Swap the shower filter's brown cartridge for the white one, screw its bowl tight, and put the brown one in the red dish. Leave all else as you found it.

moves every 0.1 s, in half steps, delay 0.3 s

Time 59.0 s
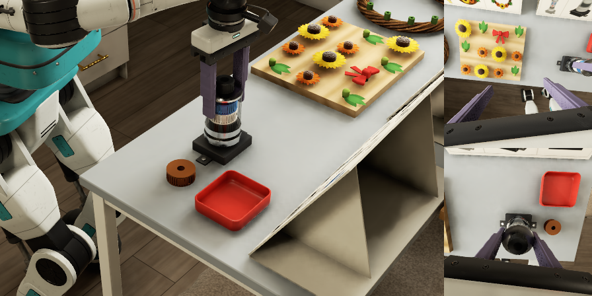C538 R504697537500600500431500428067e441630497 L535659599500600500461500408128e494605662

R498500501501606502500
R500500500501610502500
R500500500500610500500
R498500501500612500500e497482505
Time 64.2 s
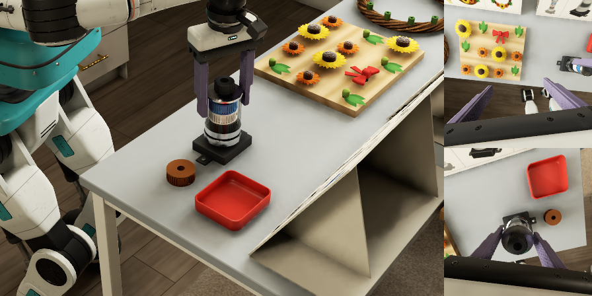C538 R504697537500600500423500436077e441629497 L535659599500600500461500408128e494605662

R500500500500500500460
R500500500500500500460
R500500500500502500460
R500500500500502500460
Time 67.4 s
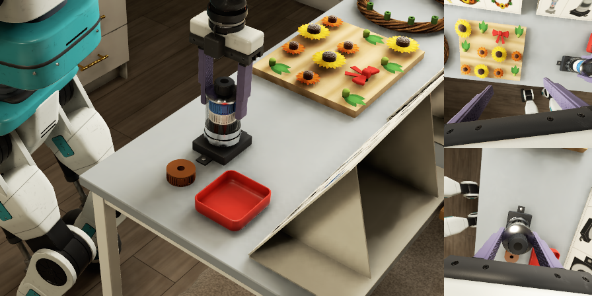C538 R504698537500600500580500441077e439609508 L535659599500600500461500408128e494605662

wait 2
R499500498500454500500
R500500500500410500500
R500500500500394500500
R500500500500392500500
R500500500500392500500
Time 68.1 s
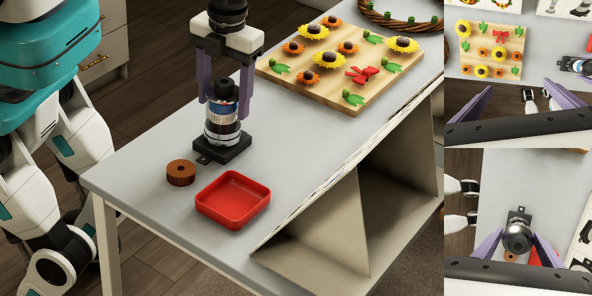C538 R504698537500600500592500461077e439611506 L535659600500600500461500408128e494605662

R500500500500392500500
R500500500500392500500
R500500500500394500500e499514490
R500500500502394499500
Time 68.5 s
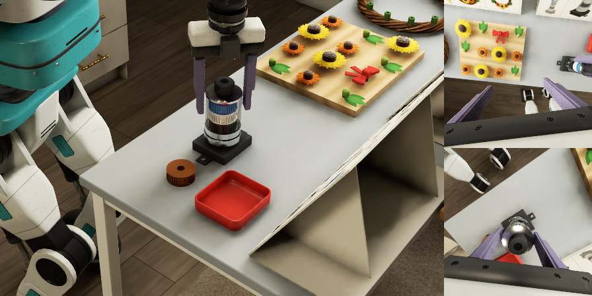C538 R504698537500600500592500539077e439616503 L535659599500600500461500408128e494605662

R500502500500392500500
R500502500500392500500
R500500500500392500500
R500500500500392500500e500512494
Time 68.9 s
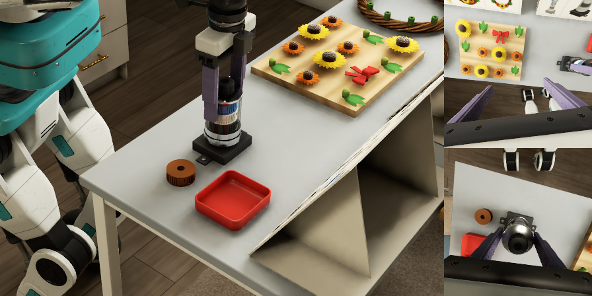C538 R504698537500600500535500594077e439620500 L535659600500600500461500408128e494605662

R500500500500394500500
R500500500500394500500
R500500500500392500500
R500500500500392500500
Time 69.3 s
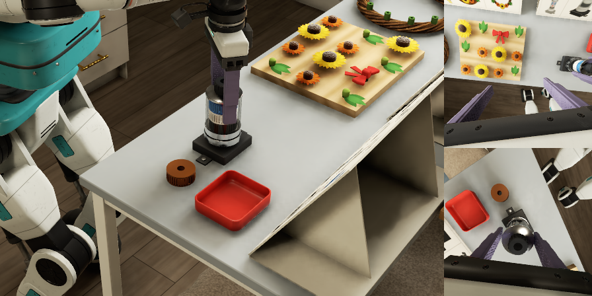C538 R504698537500600500456500590077e440623499 L535659599500600500461500408128e494605662

R500500500500392500500
R500500500500392500500e501508498
R500500500500394500500
R500500500500394500500
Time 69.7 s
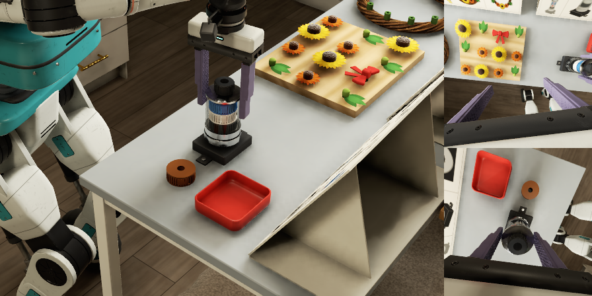C538 R504698537500600500404500530077e440627497 L535659599500600500461500408128e494605662

R500502500500400500500
R500502500498438501500
R500500500498478501500
hold
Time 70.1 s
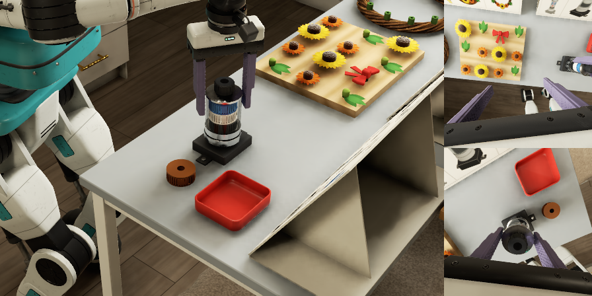C538 R504698537500600500412501452077e440630496 L535659599500600500461500408128e494605662

R500500500500500500460
R500500500500500500460
R500500500500500500460
hold
R500500500500500500460
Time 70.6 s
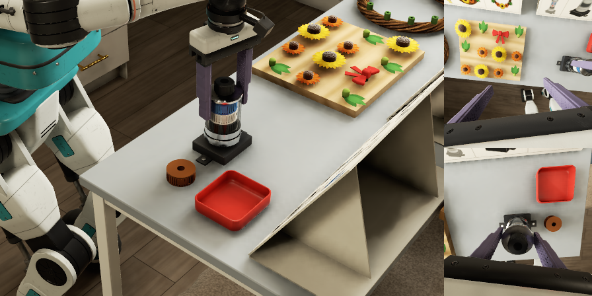C538 R504698537500600500423500436077e441630497 L535659599500600500461500408128e494605662

R500500500500500500490
R500500500500508500490
R500500500500548500490
R500500500500588500500e497486503
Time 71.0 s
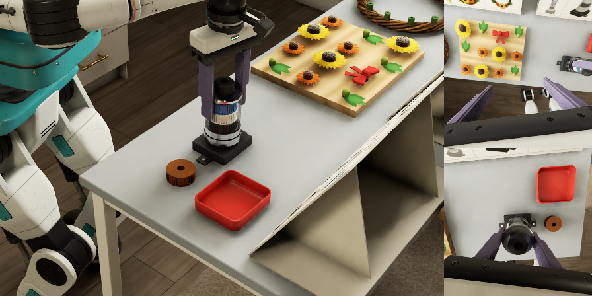C538 R504698537500600500423500436067e441630497 L535659599500600500461500408128e494605662

R500500500500606500500
R500500500500610500500
R500500500502610499500
R500500500502610499500e497482503
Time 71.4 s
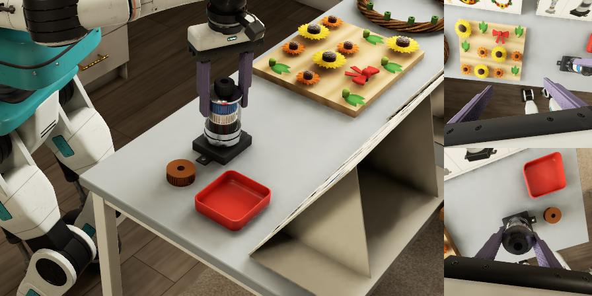C538 R504698537500600500403500476067e441628497 L535659599500600500461500408128e494605662

R499500498500612500500
R499500498500612500500
R499500498500610500500
R498500501500610500500
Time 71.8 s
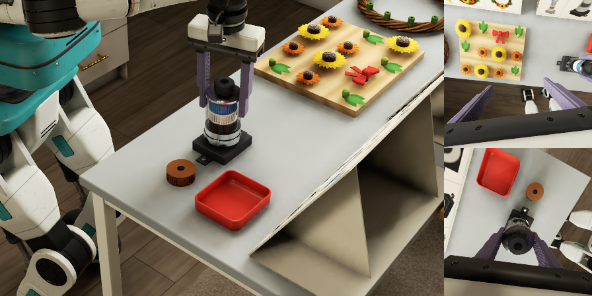C538 R504698537500600500417500555067e440625498 L535659599500600500461500408128e494604662

R498500501500610500500
R498500501500610500500e496478509
R498500501500610500500
R498500501500610500500
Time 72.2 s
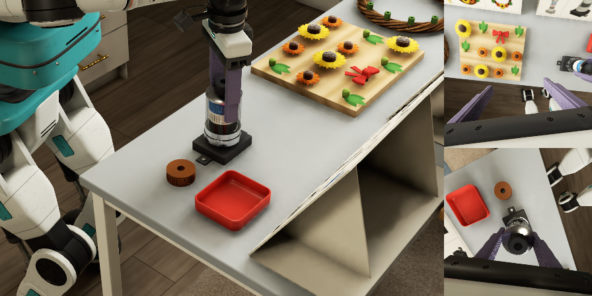C538 R504698537500600500485500599067e440622499 L535659599500600500461500408128e494605662

R498500501500612500500
R498500501500612500500
R498500501500610500500e497476513
R498500501500610500500
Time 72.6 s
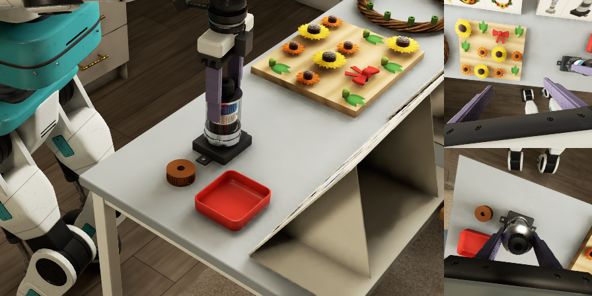C538 R504698537500600500563500577067e439618501 L535659599500600500461500408128e494605662

R500500500500610500500
R500500500500606500500
R500500500500586500500
R500500500500562500500
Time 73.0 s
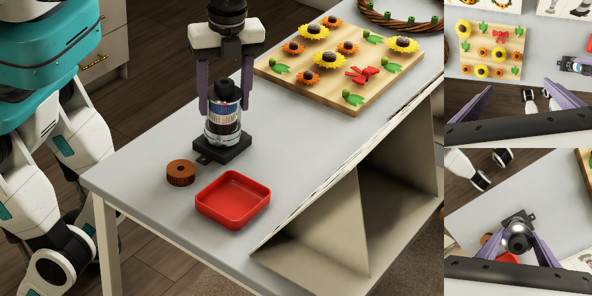C538 R504698537500600500600500505067e439613504 L535659599500600500461500408128e494604662

R500500500500534500500
hold
hold
R499500498500512500518
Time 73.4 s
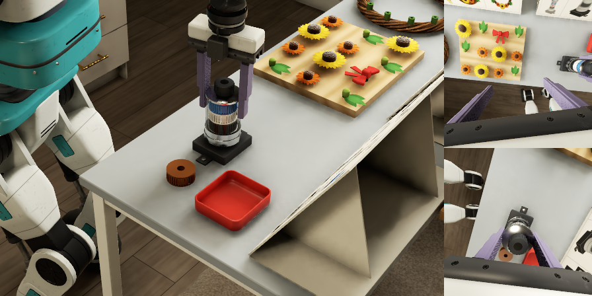C538 R504699537500600500589500454068e439611506 L535659599500600500461500408128e494604662

hold
hold
hold
hold
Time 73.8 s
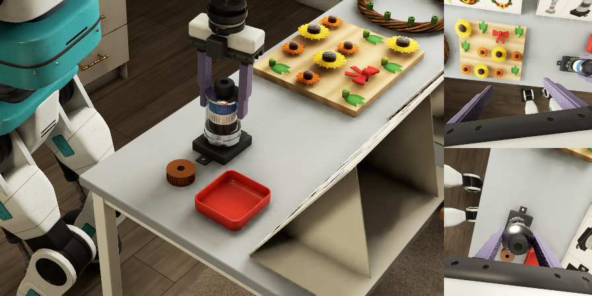C538 R504699537500600500588500452067e439611506 L535659600500600500461500408128e494604662

R501498502
hold
hold
hold
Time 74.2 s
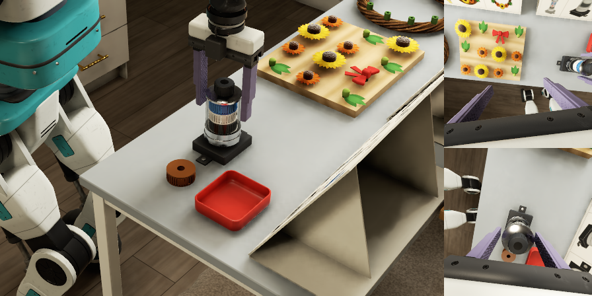C538 R504698537500600500586500449085e439611506 L535659599500600500461500408128e494604662

R500482500500484500500
R498460499500468500500
R494432493500462500500
R490416484500460500500
R478416471500460500500
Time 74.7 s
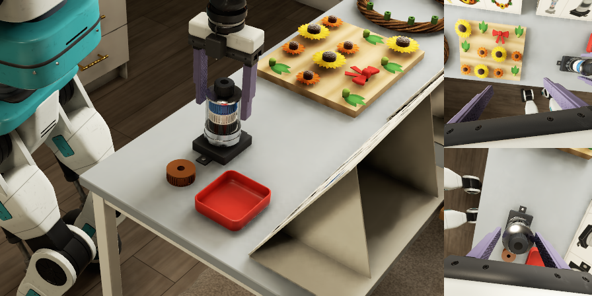C538 R504696537500600500590500456085e438610506 L535659599500600500461500408128e494604662

R463430456500462500488e453476473
R453472442500462500500
R447516435501462502500
R453552442501460502500
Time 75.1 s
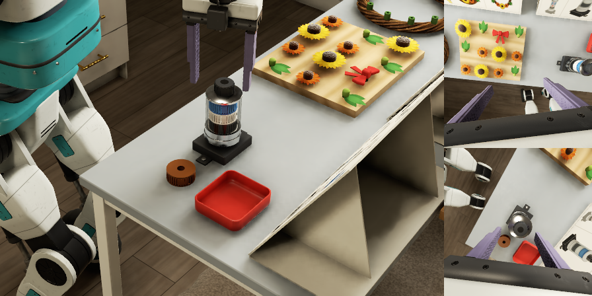C538 R501679532501600500599499484085e430604502 L535659600500600500461500408128e494605662

R462574452500460500500
R472588464498462501500
R478594473499462502500
R485596481501462502500
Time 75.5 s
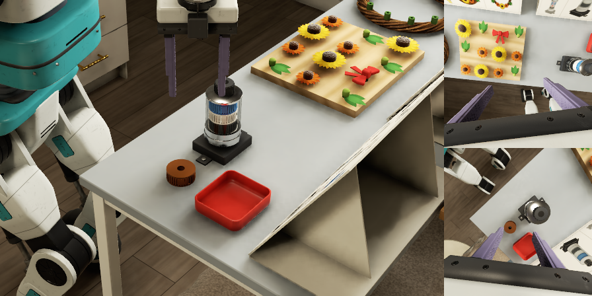C538 R490684519501600500599499514073e420610489 L535659599500600500461500408128e494605662

R491592488500462500500e506536484
R494574493499462498500
R498550499499458498500
R499526498500444500500
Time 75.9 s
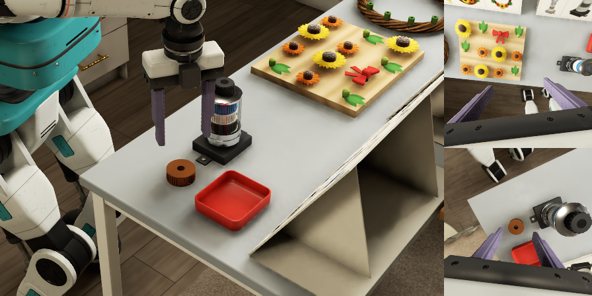C538 R486707513500600500589500545073e420619484 L535659599500600500461500408128e494605662

R502506499500430500500
R502498499500422500500
R500500500500420500500
R500500500500420500500e497504497
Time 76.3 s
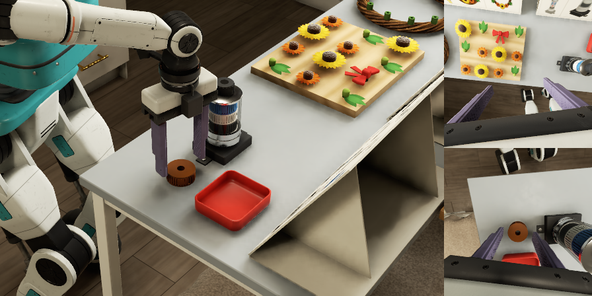C538 R485714513500600500568500573074e421623482 L535659599500600500461500408128e494605662

R500500500500424500500
R500500500500452500500
R500500500
hold
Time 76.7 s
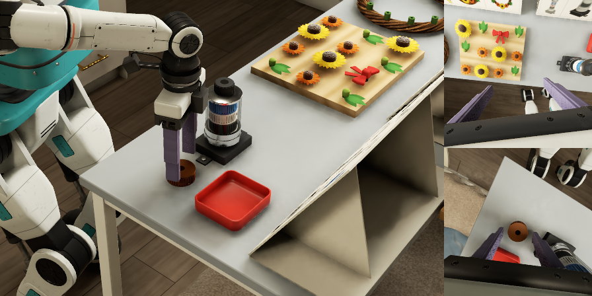C538 R486713513500600500515500599074e421625482 L535659599500600500461500408128e494605662

hold
R499520498
R499540498500500500460
R499534498500500500460
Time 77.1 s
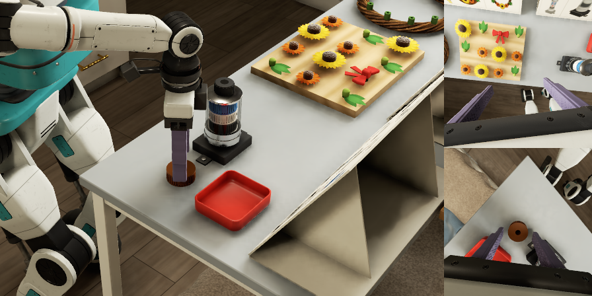C538 R486713513500600500501500600073e421626481 L535659599500600500461500408128e494605662

R499514498500500500460
R500504500
hold
hold
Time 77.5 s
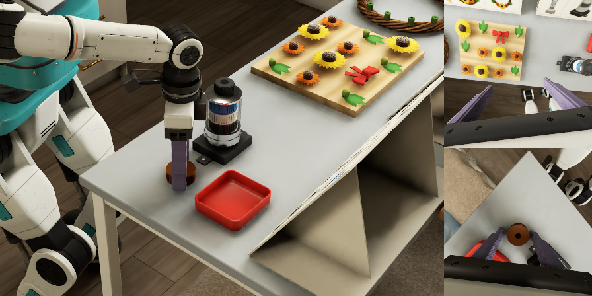C538 R485719513500600500501500600073e422628481 L535659599500600500461500408128e494605662

R500500500500500500460
R500498500500500500460
R500498500500500500490
R500500500500500500490
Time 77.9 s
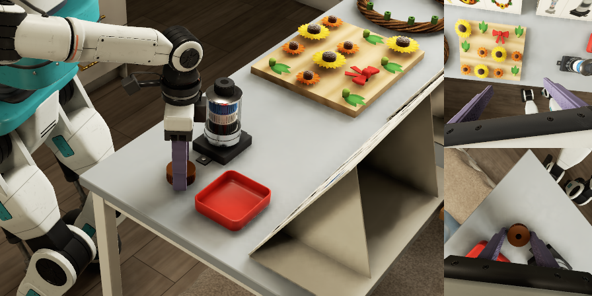C538 R485720513500600500501500600053e422628481 L535659599500600500461500408128e494605662

R500500500500500500490
hold
R500498500
R501484498
R509468494
R526452481
R545444467
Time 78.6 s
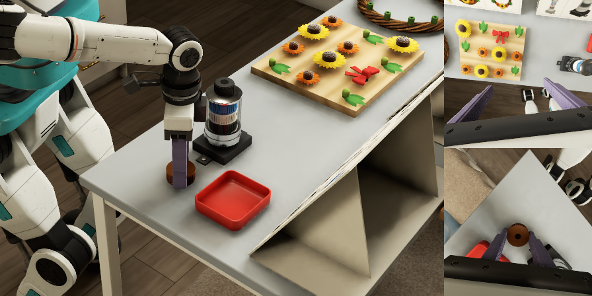C538 R486718513500600500501500600052e421628481 L535659599500600500461500408128e494605662

R560454455
R568472446
R570492444
R568504446
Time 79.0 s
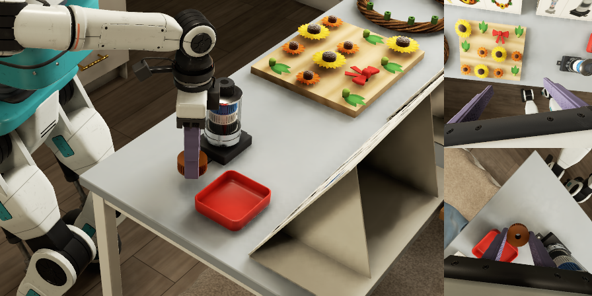C538 R494708506500600501501500600052e424626483 L535659599500600500461500408128e494605662

R550516462
R529524478
R512518491
R503506497
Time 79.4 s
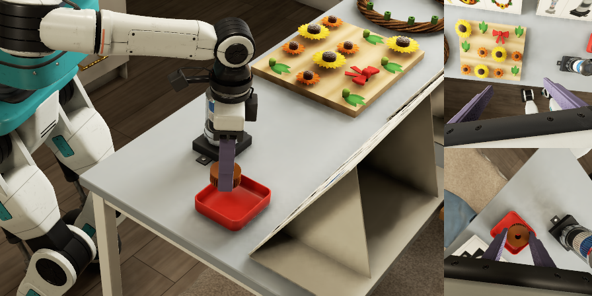C538 R508708495499600501501499600052e434631489 L535659599500600500461500408128e494605662

hold
hold
R500528500
R502554499e507518502
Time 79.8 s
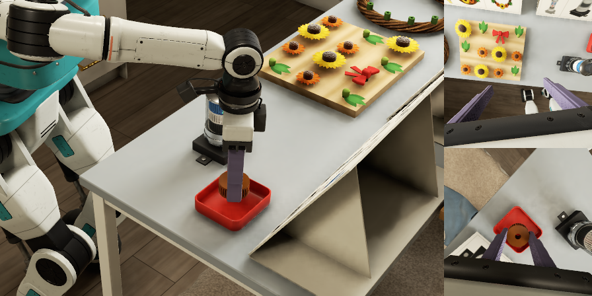C538 R509710494500600500501500600052e435632490 L535659599500600500461500408128e494605662

R502548499
R502522499499500498510
R500508500499500498508
hold
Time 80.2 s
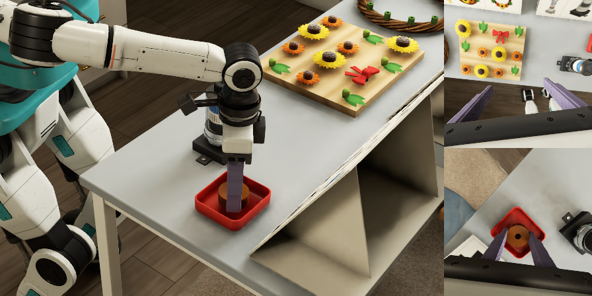C538 R510718494500600500501500600052e436635490 L535659599500600500461500408128e494605662

hold
hold
hold
hold
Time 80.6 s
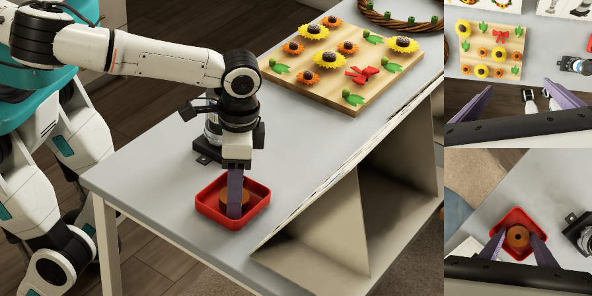C538 R510719494500600500501500600060e436636490 L535659599500600500461500408128e494605662

hold
R500488500
R500476500
R498458501
R496440499
R483422498
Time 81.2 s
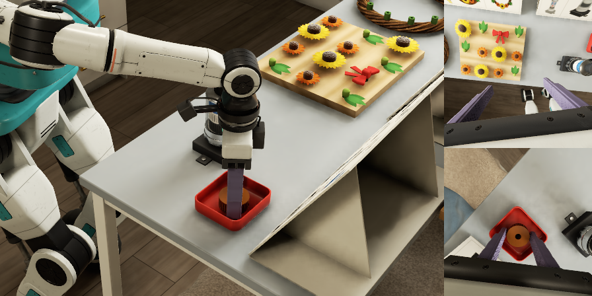C538 R510717494501600500501500600060e436634490 L535659599500600500461500408128e494605662

R464414497501500502540
R455412494501500502540
R457418493500500500540
R464438495500500500540
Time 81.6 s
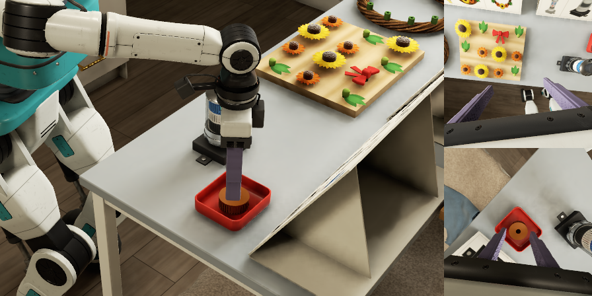C538 R507703494501600500501500600060e431627488 L535659599500600500461500408128e494605662

R472462497501500502540
R485484498501500502540
R496496499501500502528
hold
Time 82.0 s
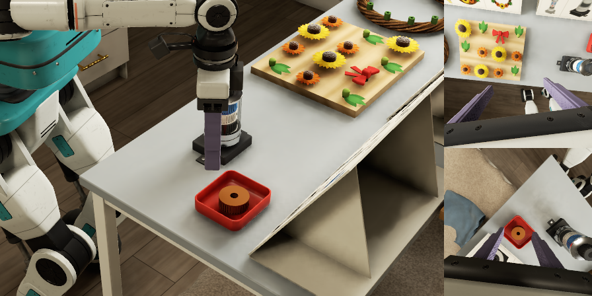C538 R498687493501600500501500600092e423620485 L535659599500600500461500408128e494605662

hold
hold
hold
hold
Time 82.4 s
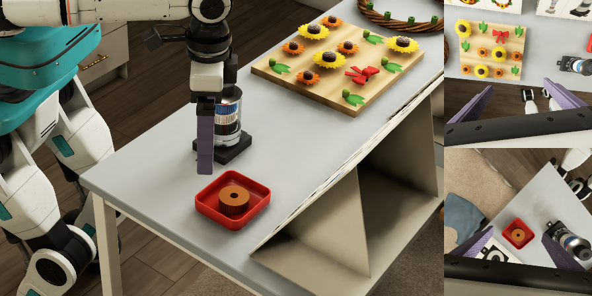C538 R497686492500600500501500600128e422620485 L535659599500600500461500408128e494605662

hold
hold
hold
hold
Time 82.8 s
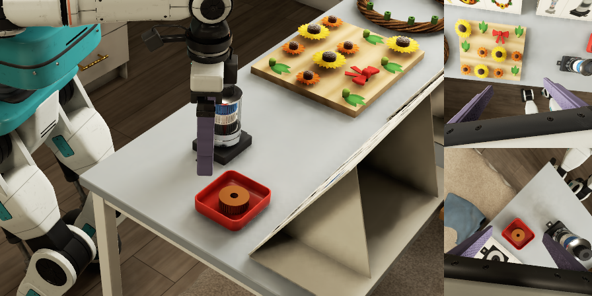C538 R497686492500600500501500600128e422620485 L535659599500600500461500408128e494605662

hold
hold
hold
hold
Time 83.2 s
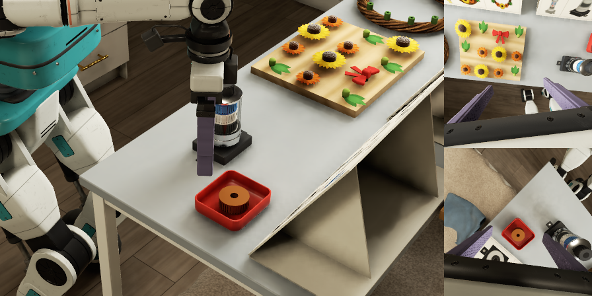C538 R497686492500600500501500600128e422620485 L535659599500600500461500408128e494605662

done
